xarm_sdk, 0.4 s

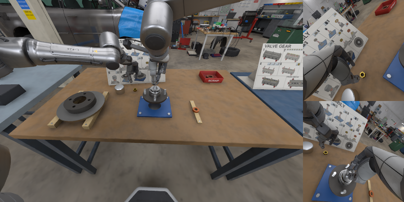R 552 1 172, 1 6 -100, 97 -26 0, 15, tips 16 33 134, 26 60 135, 7 67 134, -11 46 60. L 688 131 97, -1 0 -100, -91 41 1, 21, tips 14 -24 134, 16 -75 135, 7 -48 80, -11 -43 71. Base. Camera 140 4 412, 74 2 -67, 3 -100 0
right.set_servo_cartesian([551.8, 0.5, 171.6, -179.9, -3.3, 75.1])
right.set_gripper_position(120)
right.move_thumb(15.7, 32.8, 134.0)
right.move_index(25.5, 60.4, 135.4)
right.move_middle(6.6, 66.8, 134.5)
right.move_ring(-10.7, 46.1, 60.5)
left.set_servo_cartesian([688.3, 130.5, 97.5, 179.7, -0.3, -113.9])
left.set_gripper_position(171)
left.move_thumb(14.3, -24.2, 133.9)
left.move_index(16.4, -75.0, 135.5)
left.move_middle(6.7, -47.6, 79.5)
left.move_ring(-10.7, -42.8, 70.7)
base.move(0.0, 0.0, 0.0)

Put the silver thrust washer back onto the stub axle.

right.set_servo_cartesian([551.2, 0.1, 172.3, -180.0, -3.4, 75.2])
right.set_gripper_position(4)
right.move_thumb(16.3, 43.6, 131.2)
right.move_index(24.1, 54.1, 133.1)
right.move_middle(6.5, 63.7, 133.2)
right.move_ring(-10.7, 45.3, 61.0)
left.set_servo_cartesian([692.8, 135.3, 44.0, 180.0, -0.2, -113.5])
left.set_gripper_position(164)
left.move_thumb(14.3, -25.5, 133.9)
left.move_index(16.1, -75.3, 135.5)
left.move_middle(6.7, -47.3, 80.6)
left.move_ring(-10.7, -43.8, 71.8)
